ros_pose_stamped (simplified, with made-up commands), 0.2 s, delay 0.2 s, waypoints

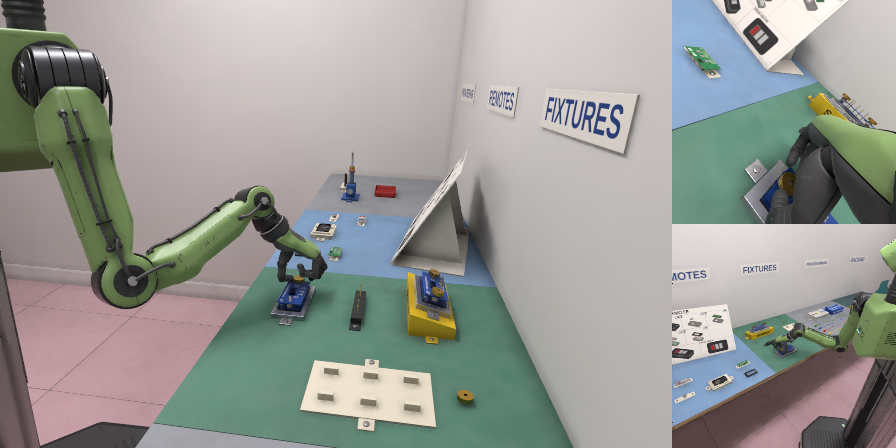R 467 -284 27, -1 -1 -100, 89 -45 0, 19, tips 17 23 107, 17 70 107, 6 43 75, -10 40 67. Base. Camera -69 -1036 475, 61 73 -31, 77 -63 4
pose: {position: {x: 0.4667, y: -0.2843, z: 0.0265}, orientation: {x: 0.853, y: 0.522, z: -0.005, w: 0.001}}
gripper: {position: 0.0190}
thumb: {thumb_x: 0.0173, thumb_y: 0.0227, thumb_z: 0.1070}
index: {index_x: 0.0170, index_y: 0.0701, index_z: 0.1074}
middle: {middle_x: 0.0060, middle_y: 0.0433, middle_z: 0.0745}
ring: {ring_x: -0.0098, ring_y: 0.0403, ring_z: 0.0666}
base: {forward: 0.0000, left: 0.0000, turn_left: 0.000}

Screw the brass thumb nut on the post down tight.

pose: {position: {x: 0.4576, y: -0.2877, z: 0.0266}, orientation: {x: 0.852, y: 0.523, z: -0.004, w: 0.000}}
gripper: {position: 0.0168}
thumb: {thumb_x: 0.0173, thumb_y: 0.0246, thumb_z: 0.1062}
index: {index_x: 0.0170, index_y: 0.0699, index_z: 0.1074}
middle: {middle_x: 0.0060, middle_y: 0.0434, middle_z: 0.0739}
ring: {ring_x: -0.0098, ring_y: 0.0403, ring_z: 0.0659}
base: {forward: 0.0001, left: 0.0000, turn_left: 0.000}
